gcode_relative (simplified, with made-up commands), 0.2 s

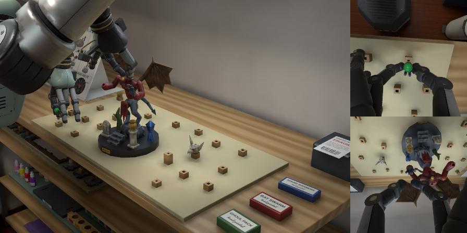R 425 -70 268, 45 8 -89, -14 99 2, 8, tips 0 -14 145, 23 103 129, 0 12 147, -23 102 129. L 393 264 64, -17 0 -99, 1 100 0, 11, tips 0 14 145, 23 -85 142, 0 -14 146, -23 -83 143. Base. Camera -264 -1044 638, 61 69 -39, 75 -66 0

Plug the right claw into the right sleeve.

T1 G91 G1 X14.9 Y-23.8 Z16.0 A-2.0 B2.3 C2.5 S8.2
T2 G91 G1 X0.1 Y-6.4 Z28.8 A0.3 B-2.1 C0.5 S0.0
T2 M100 (index) 0.0 2.0 1.4
